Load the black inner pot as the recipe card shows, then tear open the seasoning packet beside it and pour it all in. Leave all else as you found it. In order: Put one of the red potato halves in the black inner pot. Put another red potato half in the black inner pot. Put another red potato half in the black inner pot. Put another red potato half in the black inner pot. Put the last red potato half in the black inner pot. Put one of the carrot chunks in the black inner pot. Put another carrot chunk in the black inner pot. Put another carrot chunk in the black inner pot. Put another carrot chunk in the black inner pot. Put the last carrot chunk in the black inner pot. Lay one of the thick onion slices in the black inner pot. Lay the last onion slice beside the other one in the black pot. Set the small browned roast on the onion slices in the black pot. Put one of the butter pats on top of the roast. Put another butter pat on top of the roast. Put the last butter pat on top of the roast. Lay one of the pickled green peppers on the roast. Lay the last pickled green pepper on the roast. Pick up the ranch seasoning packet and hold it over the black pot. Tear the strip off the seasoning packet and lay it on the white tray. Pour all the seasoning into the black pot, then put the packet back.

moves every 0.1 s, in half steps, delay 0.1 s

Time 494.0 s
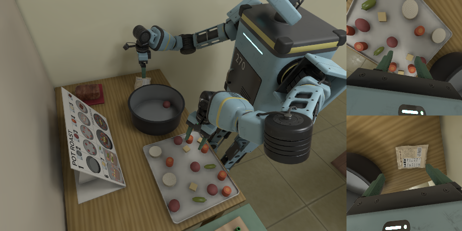C546 R473672503500600500482500598110e536644539 L537675378482596481425499566059e572587326

L517550448487504509500e539560470
L509536469493502507500
L502518486496502504500
L502508496
L500502500
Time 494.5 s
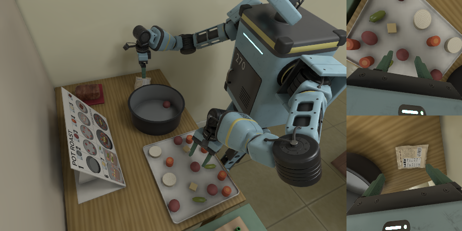C546 R473672503500600500482500598110e536644539 L540685367475593474427499569059e581599319

hold
hold
hold
L500514500
L500532498500500500497e496524502
L500546498e494534505
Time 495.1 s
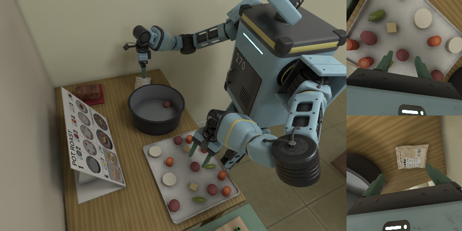C546 R473672503500600500482500598110e536644539 L540687367475593474427500569058e581600319

L500552500500500500497
L500544500
L502534500500500500497
L500518500
L500506500500500500497
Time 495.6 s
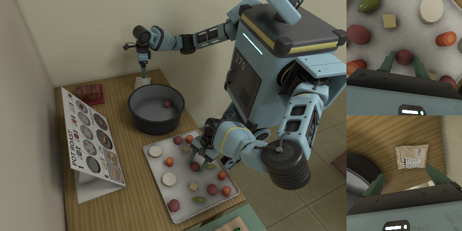C546 R473672503500600500482500598110e536644539 L541698367475593474427500569050e579607320

hold
L500500502500500500497
hold
L500500500500500500497
L500498500
L500482500
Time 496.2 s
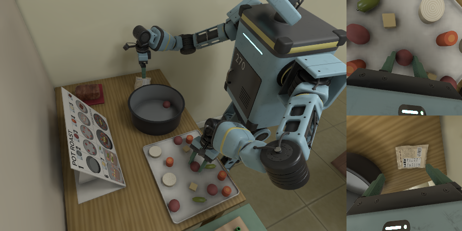C546 R473672503500600500482500598110e536644539 L540698367475593474427500569044e579608321

L500458500
L496430502500504500500e513458489
L493408507500508500500e511446491
L478398524500510498500e496444500
L463402544500514498500e474448517
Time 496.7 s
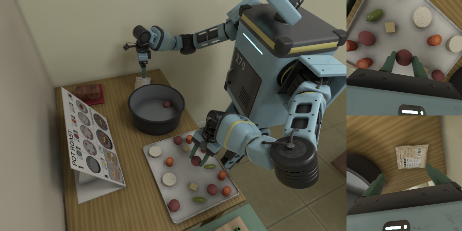C546 R473672503500600500482500598110e536644539 L540684368474593475429499571044e582600318

L443418567500516500500e446452540
L432442582500516498500e426464558
L423466591500516498500e417478571
L420484595502516500500e420490579
L420494595502514500500e427498584
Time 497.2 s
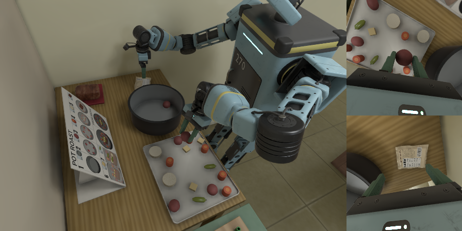C546 R473673503500600500482500598110e536644539 L525666386472594478440501580044e567589330

L420498595502514500500e433504588
L420500595500514500500e439508589
L420502595500514500500e446512592
L420500597502514500500e454514593
L420502595502516500500e462518597
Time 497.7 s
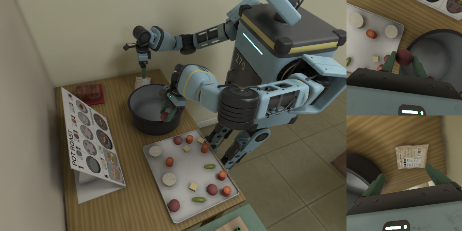C546 R473673503500600500482500598110e536644539 L503665411471594483451501587044e549590354

L417516589500514500500e466528598
L418534579500514502500e474538597
L430560556500512502500e485552582
L439574531500508504500e495556563
L454592507500506504500e499564546
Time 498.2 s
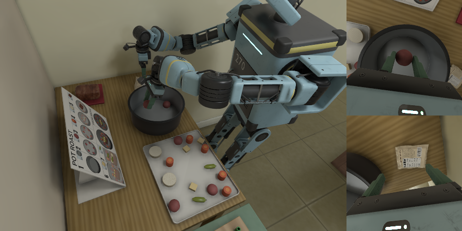C546 R473672503500600500482500598110e536644539 L482671434469594487462500593044e541599380

L465596492498504504500e503564532
L472580487e507554523
L483566488e506544519
L489548491
L493536495
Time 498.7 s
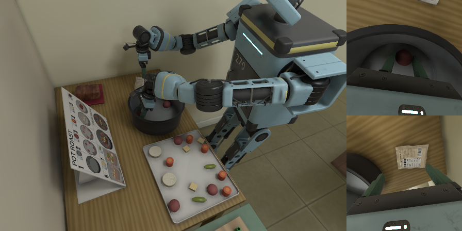C546 R473673503500600500482500598110e536644539 L473693434467594487465500594044e542614390

L498520498
L500508498
L500500498500500502500
hold
hold
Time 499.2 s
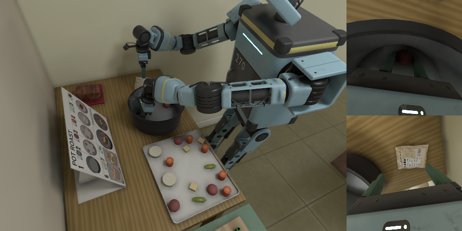C546 R473672503500600500482500598110e536644539 L472698433467593487465500594044e542618392

L500500500500500500512
hold
hold
hold
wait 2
L502480502
